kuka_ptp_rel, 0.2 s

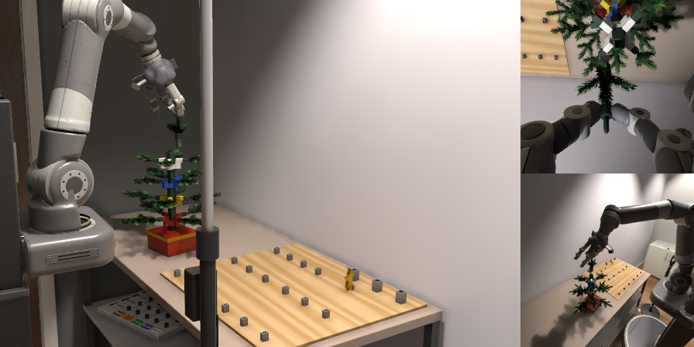R joints -17 11 38 91 -49 74 -53, 504 399 1227, 45 8 -89, -9 99 4, 7, tips 0 -18 175, 30 95 177, 0 13 177, -30 95 176. Torso joints 738. Base. Camera -204 -1408 1436, 48 85 -21, 87 -49 1

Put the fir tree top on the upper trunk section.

PTP_REL {A1 -2.10, A2 0.65, A3 0.61, A4 -0.33, A5 -1.67, A6 0.92, A7 2.14}
GRIP(0.0)
